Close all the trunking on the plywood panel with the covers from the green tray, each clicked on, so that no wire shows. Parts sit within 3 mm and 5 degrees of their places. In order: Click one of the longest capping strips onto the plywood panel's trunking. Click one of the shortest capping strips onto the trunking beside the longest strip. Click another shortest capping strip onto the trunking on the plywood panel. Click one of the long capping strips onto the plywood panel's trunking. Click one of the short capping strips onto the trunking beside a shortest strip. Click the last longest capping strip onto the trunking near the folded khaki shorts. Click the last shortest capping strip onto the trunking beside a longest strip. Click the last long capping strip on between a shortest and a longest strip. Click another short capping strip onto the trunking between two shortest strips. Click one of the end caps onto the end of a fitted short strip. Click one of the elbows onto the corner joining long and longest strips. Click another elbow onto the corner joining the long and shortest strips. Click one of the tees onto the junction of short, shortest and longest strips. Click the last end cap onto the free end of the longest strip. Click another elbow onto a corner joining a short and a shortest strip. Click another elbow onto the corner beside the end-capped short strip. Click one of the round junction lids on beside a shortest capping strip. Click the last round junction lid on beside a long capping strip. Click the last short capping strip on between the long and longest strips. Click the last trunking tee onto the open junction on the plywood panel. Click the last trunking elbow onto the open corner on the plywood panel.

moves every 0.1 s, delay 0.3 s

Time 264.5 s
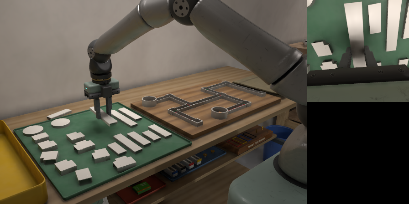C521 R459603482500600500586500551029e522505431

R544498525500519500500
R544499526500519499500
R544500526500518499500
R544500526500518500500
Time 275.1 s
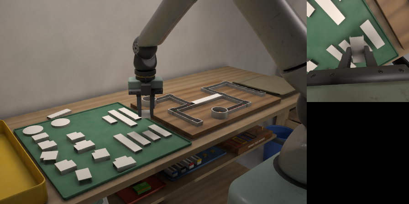C521 R494600476500600499600500500029e539484422

R523500528500518500500
R524500529500518500500
R524500528500518500500
R524501528500519500500
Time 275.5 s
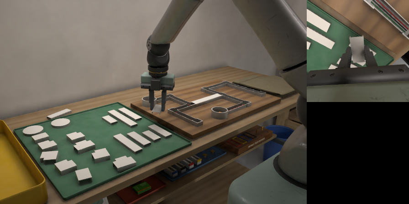C521 R505600489500600499596500473029e540486428

R523501529500518500500
R523502529500518500500
R523503528500518500500
R523504527501517500500
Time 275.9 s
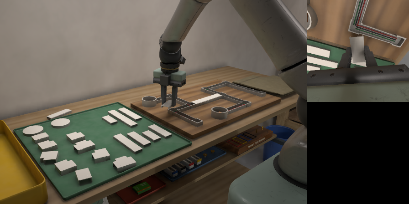C521 R515600501500600499585500447029e541488434

R520506525501516500500
R515509518500512500500
R509510512500507500500
R504507505500503500500
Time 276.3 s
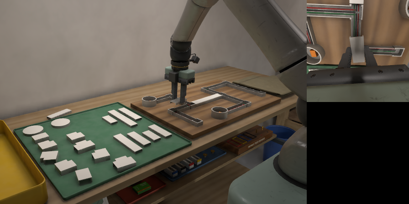C521 R525602513500600500568500427029e542492441

hold
hold
hold
R500505500
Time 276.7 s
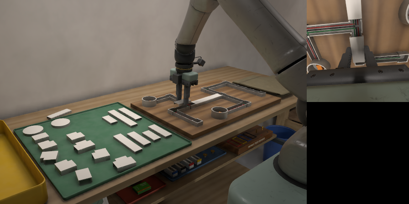C521 R527605516500600499563500422029e542495444

R500510500501500500500
R500512500
R500511499
R500511500
R500513500
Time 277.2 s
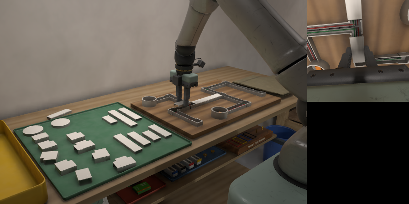C521 R527608516500600500563500422029e541496445

R500514500
R500518500
R500519500
hold
